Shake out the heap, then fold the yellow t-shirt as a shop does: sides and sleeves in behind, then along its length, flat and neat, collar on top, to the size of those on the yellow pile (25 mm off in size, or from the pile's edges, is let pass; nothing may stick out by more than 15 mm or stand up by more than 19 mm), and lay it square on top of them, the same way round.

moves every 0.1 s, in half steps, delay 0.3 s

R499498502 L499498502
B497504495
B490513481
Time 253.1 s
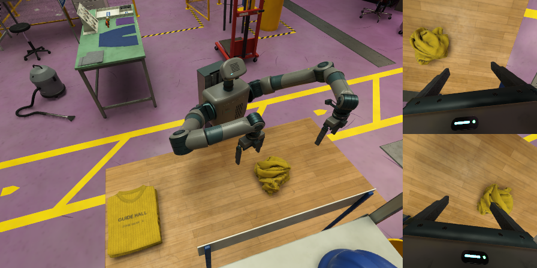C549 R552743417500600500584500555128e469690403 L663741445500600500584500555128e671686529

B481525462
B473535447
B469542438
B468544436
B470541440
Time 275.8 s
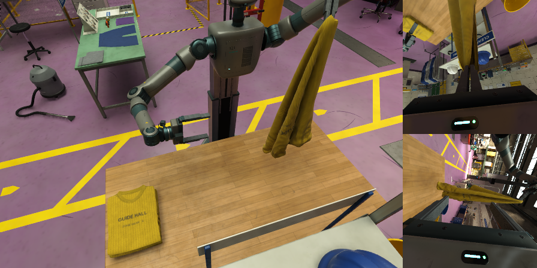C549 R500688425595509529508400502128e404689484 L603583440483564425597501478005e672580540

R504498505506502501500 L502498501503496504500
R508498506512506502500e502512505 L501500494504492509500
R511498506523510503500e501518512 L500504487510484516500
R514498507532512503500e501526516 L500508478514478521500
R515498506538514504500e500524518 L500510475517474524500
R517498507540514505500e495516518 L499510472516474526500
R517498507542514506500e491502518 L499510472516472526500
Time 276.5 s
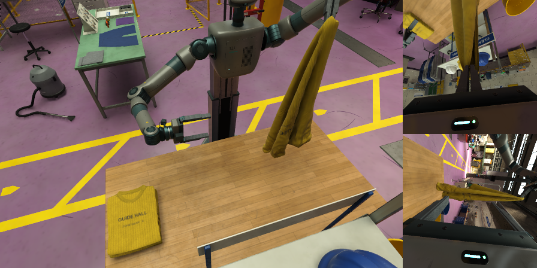C549 R501688425596508527509401495128e404690485 L603583438483566427598506483005e671579539

R517500507542514506500e486492518 L499510472517472527500
R517500507542514506500e483484516 L499510472517472527500
R517500507542516506500 L499508472517472527500
R517500507543516504500 L497508471516472526500
R517500507541516503500 L497508471516470526500
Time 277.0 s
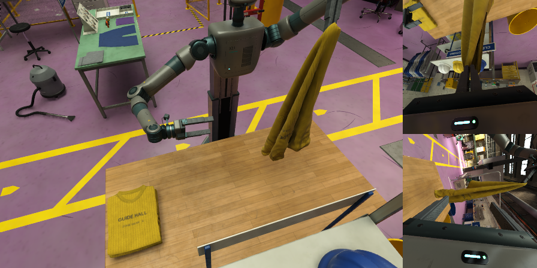C549 R504688426598505519511406467128e402691489 L603586432484572432597524502005e666577534

R517500507541514503500 L497510471516470526500
R517500507540514505500 L499510472517472529500
R515500506537512506500 L499506477518472530500e472498467
R512500506533512506500 L499504481518474530500e473498470
R511500506528510503500 L498500487518474530500
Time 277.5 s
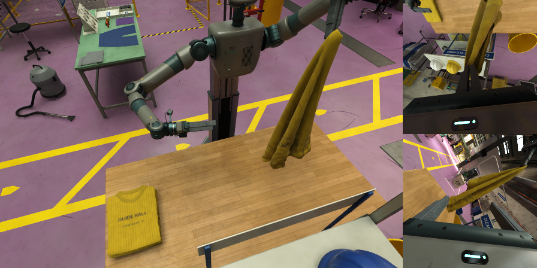C549 R507689426599503511509418443128e398687493 L602588426484576437590537522005e660577528

R510500507523508503500 L496498491520474531500
R508500506521508502500 L496494495520476531500
R509500505519508503500 L496494495522476532500
R509500505519506503500 L496494495520476531500
R509500505519506503500 L496494495522476532500
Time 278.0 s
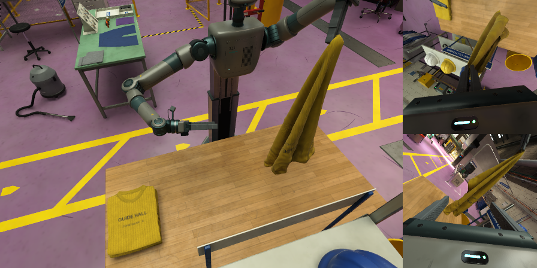C549 R509689427600505504506434425128e395683495 L601589422478580445574551545005e656576523

R509498505519506503500 L496494495520476531500
R508498506519506503500 L493494496522476532500
R508498506519506503500 L493494496520476531500
R508500506519508503500 L496492495522476532500
R508500506519508503500 L496492495522476532500
